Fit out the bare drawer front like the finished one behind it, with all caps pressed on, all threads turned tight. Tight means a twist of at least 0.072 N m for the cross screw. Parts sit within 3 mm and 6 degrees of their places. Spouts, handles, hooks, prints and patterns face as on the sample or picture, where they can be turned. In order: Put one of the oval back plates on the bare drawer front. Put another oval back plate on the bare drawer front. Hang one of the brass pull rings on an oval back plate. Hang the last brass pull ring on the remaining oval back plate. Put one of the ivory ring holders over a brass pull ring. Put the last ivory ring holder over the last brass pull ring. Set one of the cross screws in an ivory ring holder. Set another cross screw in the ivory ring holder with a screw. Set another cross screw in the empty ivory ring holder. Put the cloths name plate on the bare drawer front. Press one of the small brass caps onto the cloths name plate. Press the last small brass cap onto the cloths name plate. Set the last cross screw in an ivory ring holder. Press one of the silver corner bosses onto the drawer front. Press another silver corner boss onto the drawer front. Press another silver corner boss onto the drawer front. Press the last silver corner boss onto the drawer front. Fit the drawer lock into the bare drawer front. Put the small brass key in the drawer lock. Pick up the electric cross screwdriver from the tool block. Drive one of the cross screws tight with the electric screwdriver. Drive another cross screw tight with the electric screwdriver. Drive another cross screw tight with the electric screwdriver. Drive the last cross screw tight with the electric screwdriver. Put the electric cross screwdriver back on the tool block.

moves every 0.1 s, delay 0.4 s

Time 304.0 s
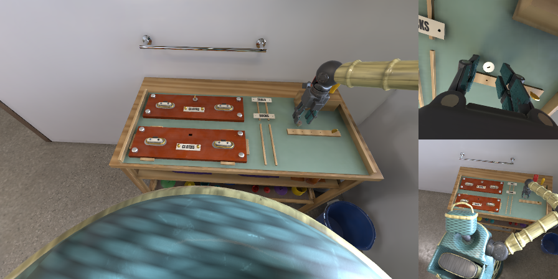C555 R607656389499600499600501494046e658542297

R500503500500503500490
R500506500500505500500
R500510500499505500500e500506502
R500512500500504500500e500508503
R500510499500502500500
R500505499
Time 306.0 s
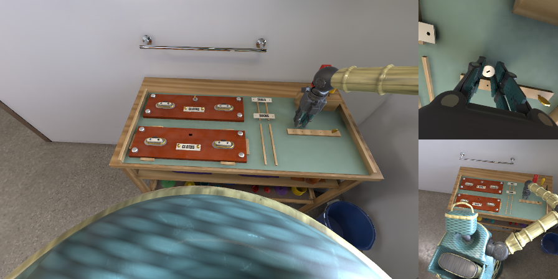C555 R607661389499600499599501487023e658544298

R454488494500491500500e486490515
R443496493500489500500e481493522
R439499492500489500500e477495526
R438500491500488500500e475496527
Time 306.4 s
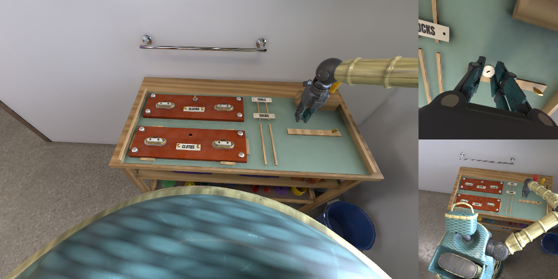C555 R604651389499600499599501489023e658540296

R437499491500488501500e472495528
R437499491499488501500e471497528
R438499492500488500500e467496529
R438500491500488500500e465497529
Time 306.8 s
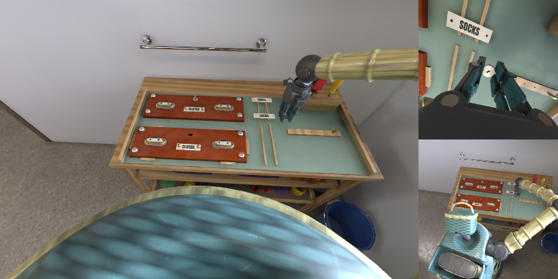C555 R581649386500600499600500504023e650536305

R438500491500488501500e464499528
R438500491500488501500e462501528
R438499492500488501500e460501527
R437499492500488501500e457502526
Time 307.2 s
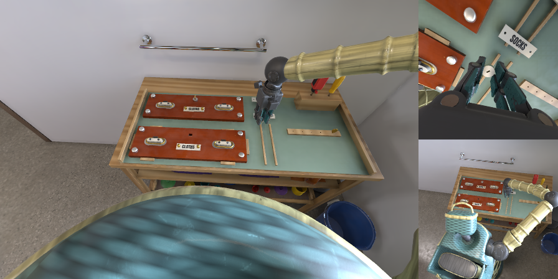C555 R554648382500600499597500522023e636533317

R437500491500488501500e455503525
R438500491500488500500e455503523
R438499492500488500500e453505522
R440500492500488501500e454505519
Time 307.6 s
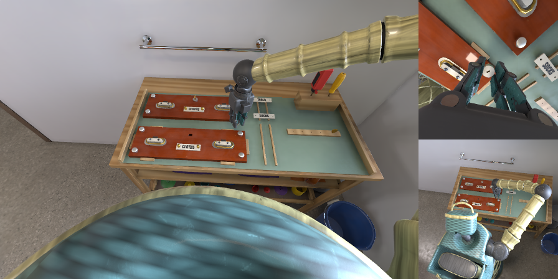C555 R527649379500600499592500540023e619533330

R444500492500489501500e456506516
R456505493500492501500e464510513
R469510495501494501500e474509509
R485513498e485509506
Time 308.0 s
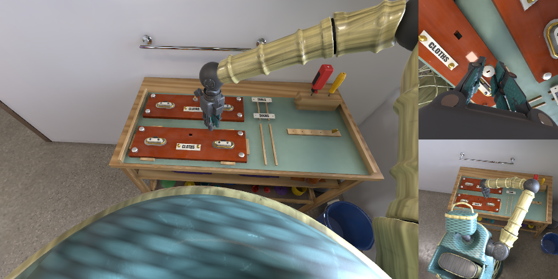C555 R496648374501600498582500558023e594535342

R495513499500499500500
R500509500
R501505500
R500501500
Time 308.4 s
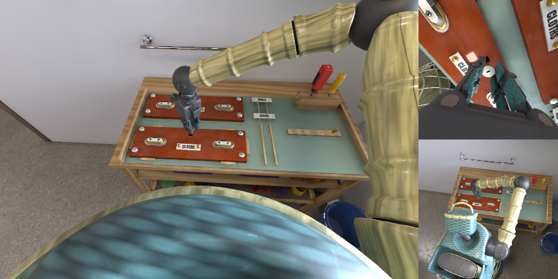C555 R480651372500600499575501567023e583538346

hold
hold
hold
hold
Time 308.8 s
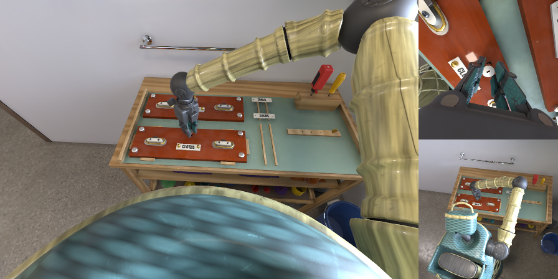C555 R478655372500600499574501567023e581540348

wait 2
R500501501
R501503502
R501504502
R501505501
R500505500
R500505500
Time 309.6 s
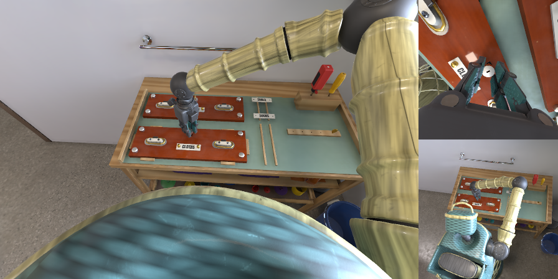C555 R478655372500600499574501567023e580541348

R500505500
R500500500
hold
hold
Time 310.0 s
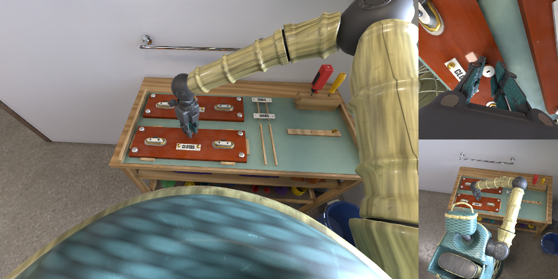C555 R479657373500600499574501567023e580541348

hold
hold
hold
hold
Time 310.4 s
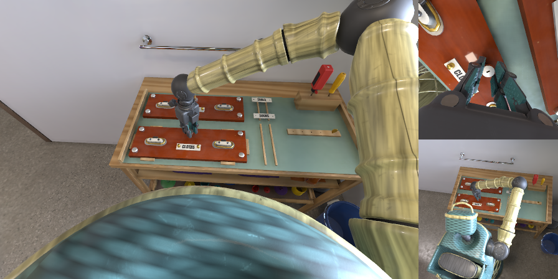C555 R479657373500600499574501567023e580541348

R500500499
R500501498
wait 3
R501499500
hold
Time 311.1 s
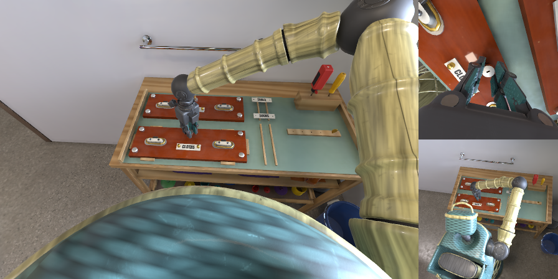C555 R479658372500600499574501567023e580541348

R501499501
R500500501
R500500501
R499500500
hold
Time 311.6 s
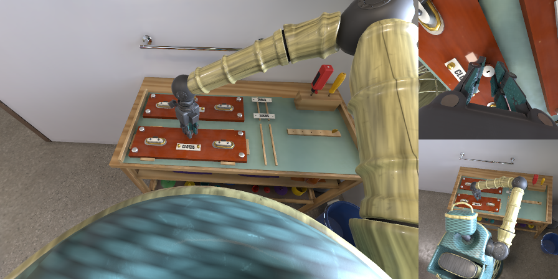C555 R479658372500600499574501567023e580541348

R499499499
hold
R500500499
R501501500
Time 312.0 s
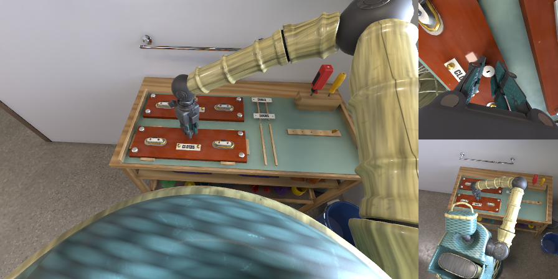C555 R478658373500600498574501567023e580541348

R501503500
R500504500
R500505500
R500505500
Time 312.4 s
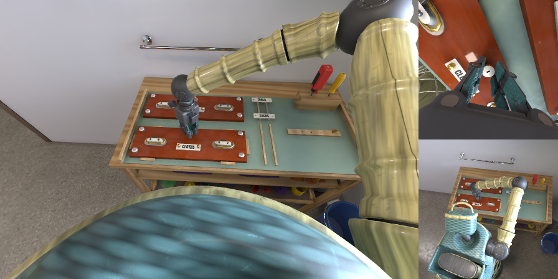C555 R478658372500600499574501567023e580541348

R500505500
R500505499
R500506499e502506501
R500506499
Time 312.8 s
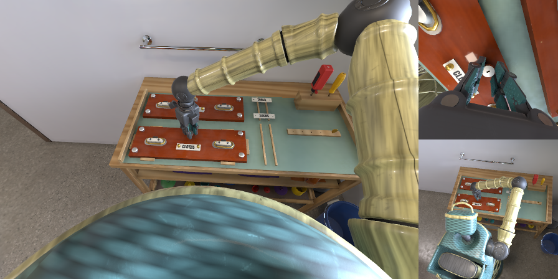C555 R479660373500600499574501567023e579542348

R500500500
hold
hold
hold
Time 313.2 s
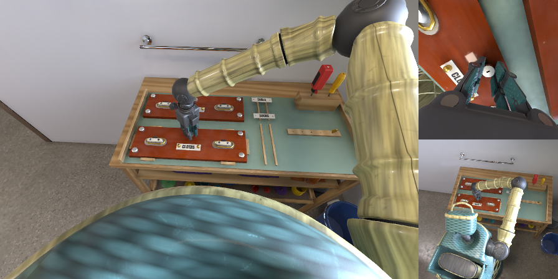C555 R479661373500600499574501567023e579543349

hold
hold
R500500499500500500511
hold
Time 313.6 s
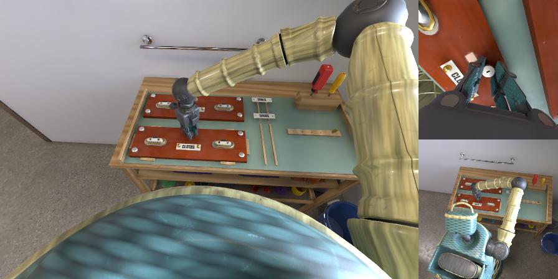C555 R478661373500600499574501567023e579543349

hold
hold
hold
hold
R500492500
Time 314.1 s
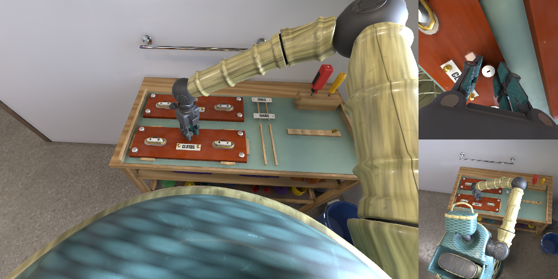C555 R479661372500600499574501567034e579543348

R501482500500500501512
R506472500500499500500
R515468501500498500500
R530476501500496500500e532486488
R545488501500493500500e544494486
R557497502500492500500e551496482
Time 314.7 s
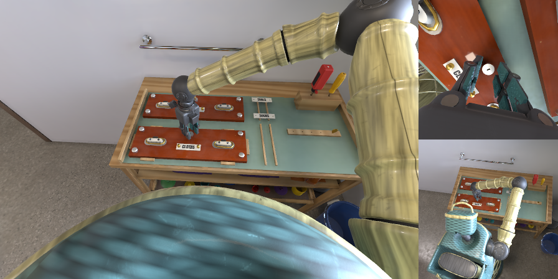C555 R479657372500600499574501567034e580540348

R562499502500492500500e553498479
R563500502500491500500e553500476
R563500502500491500500e551500474
R563501502500491499500e548502473
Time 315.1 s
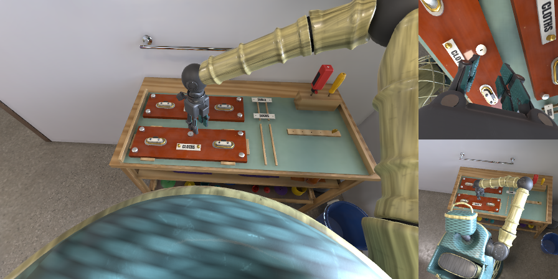C555 R494648373500600499568501573046e599533340

R563500501500491499500e548502470
R563500502500491499500e546503468
R563500502500492499500e543504467
R563500502499492500500e540504466
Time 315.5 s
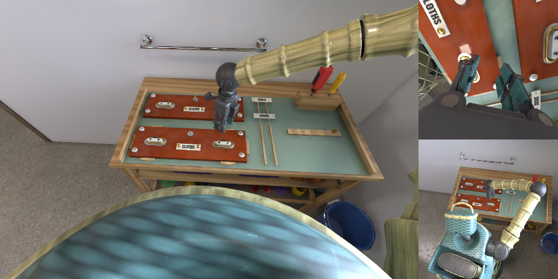C555 R518647374499600500560501580046e616533332

R563500502499491500500e538505465
R562500502500491499500e537507464
R563501501501491499500e533507464
R563501502500491499500e531507464
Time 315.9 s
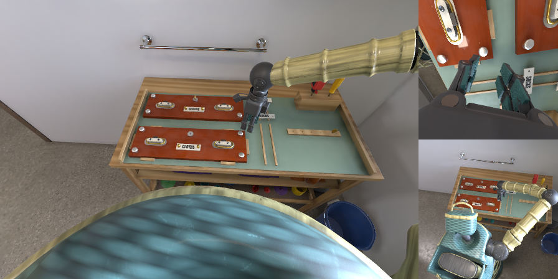C555 R546647374500600500548500588046e637535318

R562500502500492499500e527508466
R562500502500492499500e525508466
R563500502500491499500e522507467
R563499502500491500500e520508468
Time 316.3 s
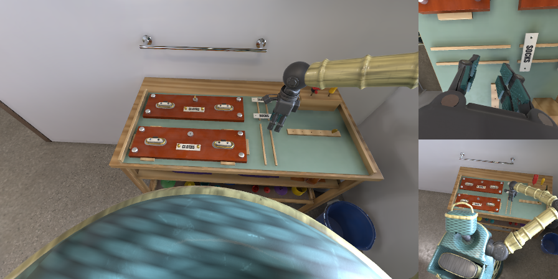C555 R574648375500600499536501593046e653538301

R562499503500491500500e518508470
R561500502500491499500e515508473
R558501502501492499500e512508477
R547504501501494499500e509508483
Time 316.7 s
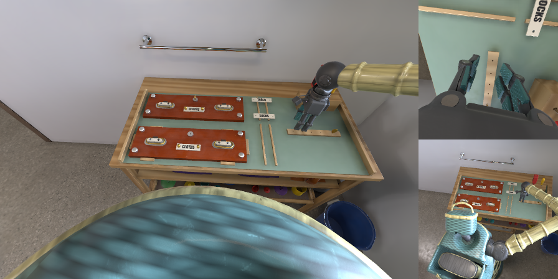C555 R602648375500600499523501597046e665542286

R534506501500495499500e505507492
R518510501e502505498
R506511501e501505500
R500509500
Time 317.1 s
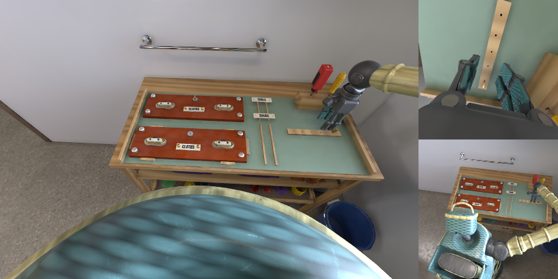C555 R629648376499600499510501599046e672545273

R499505500
hold
hold
hold
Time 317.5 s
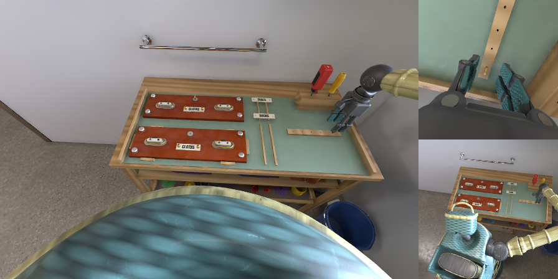C555 R639652376500600499506501600046e673548271

hold
hold
R499499500
hold
hold
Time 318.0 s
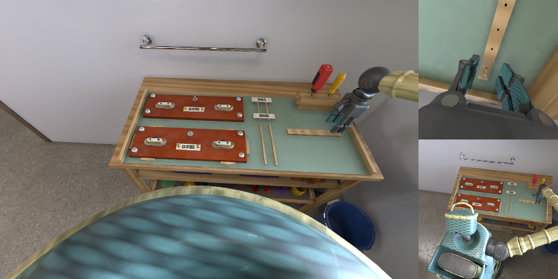C555 R638653377500600499506501600046e673549272

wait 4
R498505499500500500470
R496510499500501499500
R497514499
R499514500
R500511500
R499507500
hold
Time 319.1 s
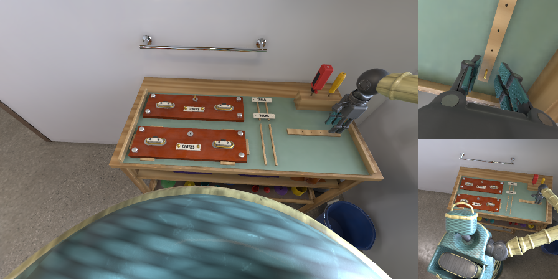C555 R638655376501600499506501600029e673549273

R499500500
R500499500500500500484
hold
hold
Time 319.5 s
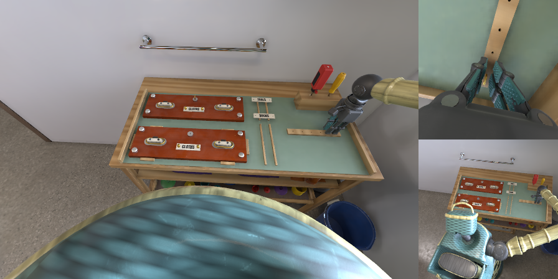C555 R638661376501600499507501600016e672550274

hold
R499499500
hold
hold
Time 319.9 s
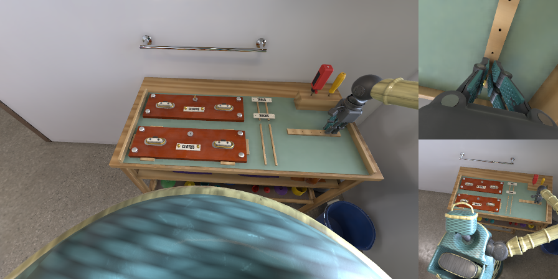C555 R638661376501600499507501600003e672550274

R499492500
R499483500e502497494
R495471500500499500500
R490464499500497500500
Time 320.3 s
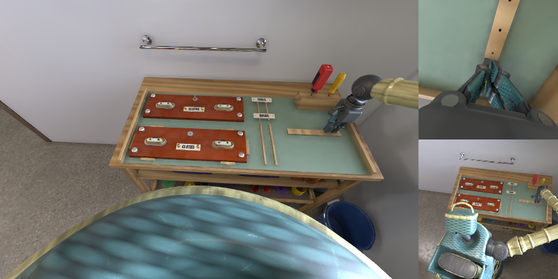C555 R638661376501600499507501600003e672550274

R478468499500494500500
R465479498500490500500e496491505
R452490497499487500500e493494514
R443497497500484501500e489493521
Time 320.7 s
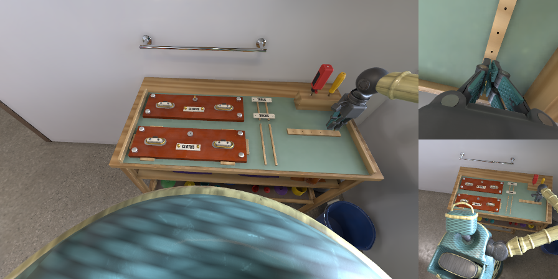C555 R636652376501600500505500600003e672548272

R439500497500483501500e486493526
R438499496500483500500e484494528
R439499496500483500500e482495530
R439500497500483501500e480494531
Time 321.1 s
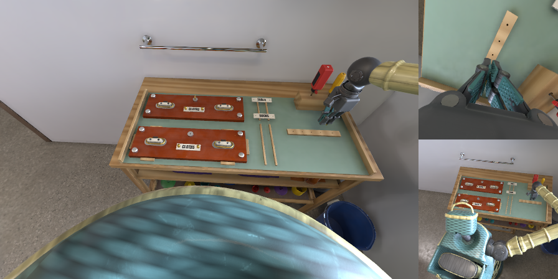C555 R620644375501600500489501599003e671544274

R440500497500483501500e478494532
R439499496500483501500e476495533
R439499496500482501500e473495534
R439500496500482500500e471496535
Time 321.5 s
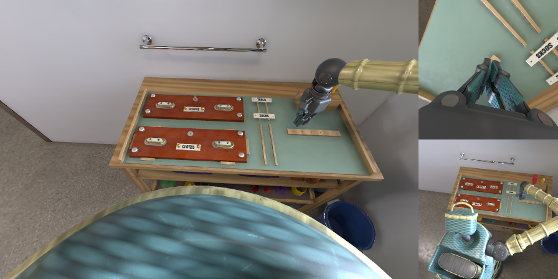C555 R593644374502600500464501593003e664540287

R440500497500483500500e469498535
R440500497500483501500e466498535
R440499497500483501500e464498534
R439500496500483501500e461500534
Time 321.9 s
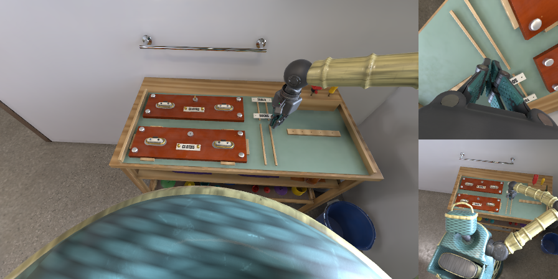C555 R564644372502600500438501578003e650537305

R439500496500483500500e459501533
R440500496500483500500e458501531
R440499497500483501500e457502529
R440500497500483501500e454504528
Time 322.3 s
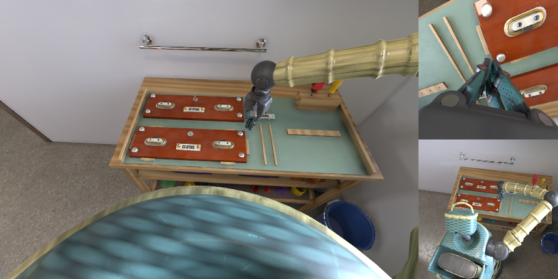C555 R540644371501600500422501562003e638536317

R440500497500483500500e453504526
R440500496501483500500e452505524
R442499496501484501500e453506521
R447500496500485501500e457506517
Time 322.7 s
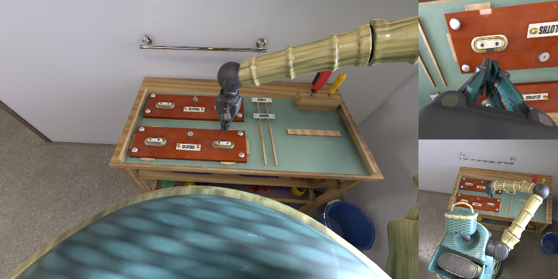C555 R514644370501600500408501540003e619537331

R460504498500488501500e464508513
R472508499500492500500e476508509
R485510499500496501500
R495510499
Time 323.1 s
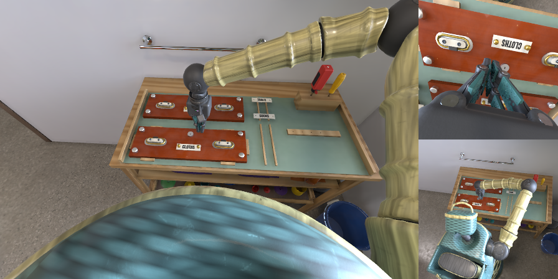C555 R486644368502600501401501513003e593539344

R500508500
R501505500501500500500
hold
hold
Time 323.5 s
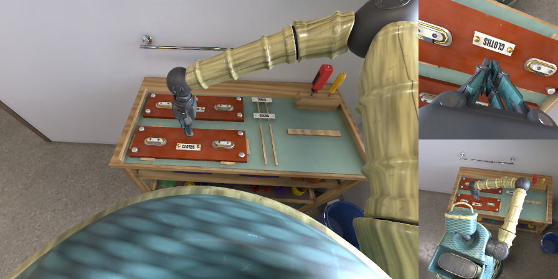C555 R478648368501600501400501505003e586542347

hold
R500500500
hold
R500501500
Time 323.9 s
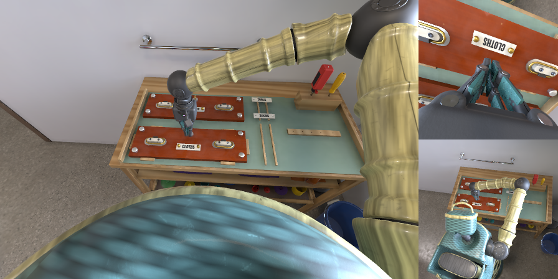C555 R478649368501600501400501505003e585543347

hold
R501500500
hold
hold
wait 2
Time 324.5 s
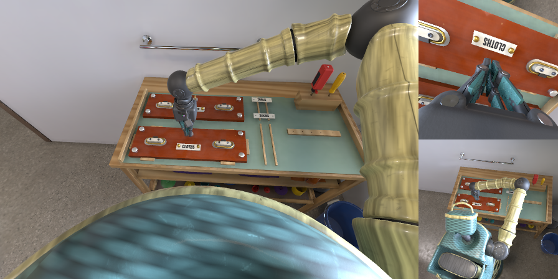C555 R478650368501600501400501505003e585543347

hold
R499501500
R499503501
R500504501
R500505500499500500500
R500505499
R500505500e500505501
R500505500e500505501
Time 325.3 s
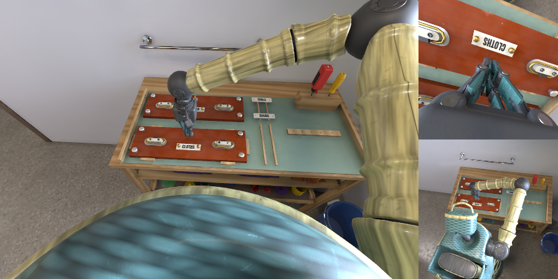C555 R478650368501600501400501505003e585543347

R500506500e500503501
R500506500e499503501
R500505500e499504501
R500505499e499504501
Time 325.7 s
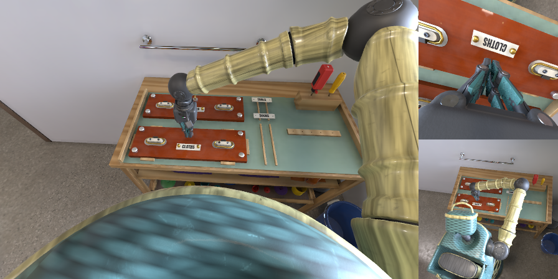C555 R478652368501600500400501505003e585545348

R500505500e498504501
R500506500e498504501
R500505500e498503501
R500505500e498503501
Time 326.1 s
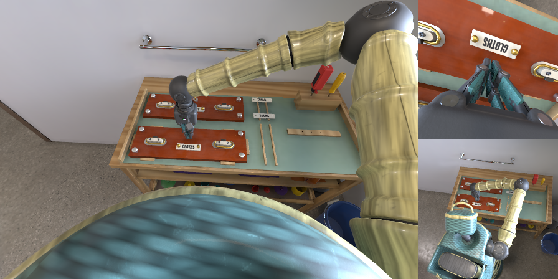C555 R478655368501600500400501505003e585547348

R500505500e498504501
R500505499e498504501
R500500500
hold
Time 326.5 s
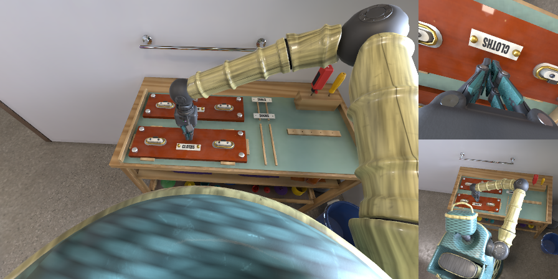C555 R478658368501600500400501505003e584548348

hold
hold
hold
hold
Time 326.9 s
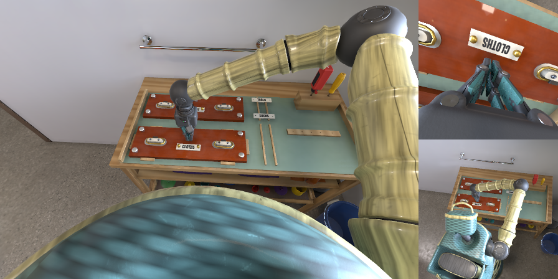C555 R478658368501600501400501505003e584548349

R499500500500500500510
R499500500500500500508
hold
hold
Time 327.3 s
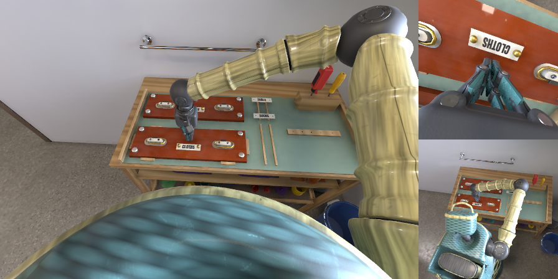C555 R478658368501600501400501505003e584548349

hold
hold
R500492500
R500481500
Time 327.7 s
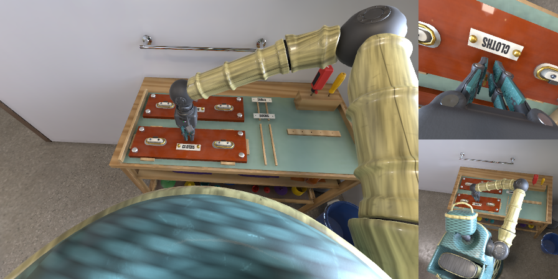C555 R478658368501600501400501505014e584548349

R500465500e506479494
R500453499e508474492
R502444501e510468489
R504439502500501499500e511469488
R510438504500503499500e516469485
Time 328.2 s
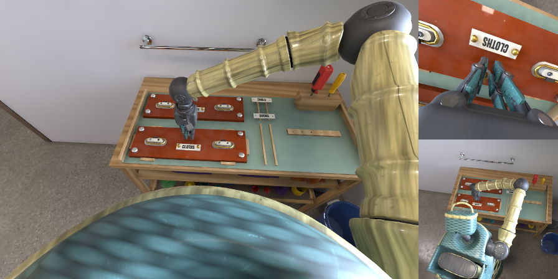C555 R478655368501600501400501505014e584546348

R517440507500506500540e521471483
R528446511499509500540
R538454515499511500540
R547465519500514500540e538484477
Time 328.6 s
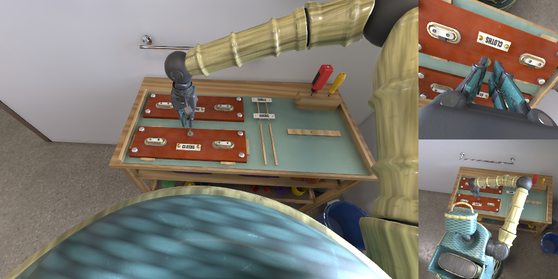C555 R479631368501600501400501506014e589533343

R553476520500516500540e540492477
R557487522500518500540e540497478
R559494522500518500520e537500479
R559498522500518500500e535502479
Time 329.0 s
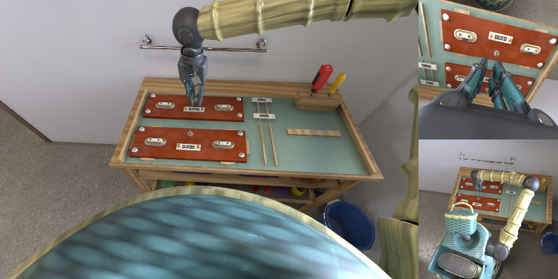C555 R491608373501600501402501518014e600521335

R559499522500518499500e533504479
R559500523500518499500e529504480
R559500523500518500500e527504481
R559500522500518500500e525505482
